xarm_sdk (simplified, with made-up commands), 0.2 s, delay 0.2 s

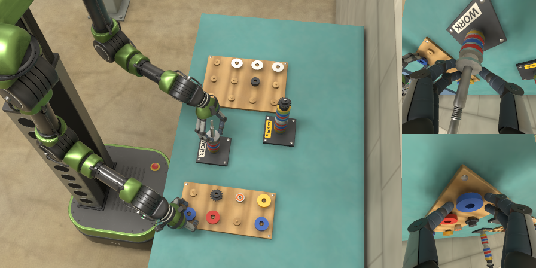R 452 -288 21, 28 41 -87, -71 70 10, 56, tips 0 -37 145, 12 36 146, -12 36 146. L 502 -14 115, 24 -42 -88, 70 70 -15, 33, tips 0 26 145, 12 -29 146, -12 -20 145. Base. Camera 672 -815 1604, -13 47 -87, 99 16 -6
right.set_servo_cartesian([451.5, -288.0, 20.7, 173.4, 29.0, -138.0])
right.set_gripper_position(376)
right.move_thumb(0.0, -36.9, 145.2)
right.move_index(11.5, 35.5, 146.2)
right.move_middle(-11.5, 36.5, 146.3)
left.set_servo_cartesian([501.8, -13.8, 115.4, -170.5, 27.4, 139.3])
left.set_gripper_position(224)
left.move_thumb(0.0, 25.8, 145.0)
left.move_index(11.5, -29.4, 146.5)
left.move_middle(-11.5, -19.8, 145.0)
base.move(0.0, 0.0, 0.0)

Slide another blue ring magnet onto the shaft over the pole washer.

right.set_servo_cartesian([451.3, -287.8, 20.1, 173.3, 29.0, -138.1])
right.set_gripper_position(292)
right.move_thumb(0.0, -28.8, 145.2)
right.move_index(11.5, 27.4, 146.3)
right.move_middle(-11.5, 28.3, 146.4)
left.set_servo_cartesian([499.4, -11.2, 114.7, -170.4, 27.4, 139.3])
left.set_gripper_position(256)
left.move_thumb(0.0, 28.7, 145.0)
left.move_index(11.5, -32.7, 146.7)
left.move_middle(-11.5, -22.8, 145.1)
base.move(0.1, 0.1, 0.0)
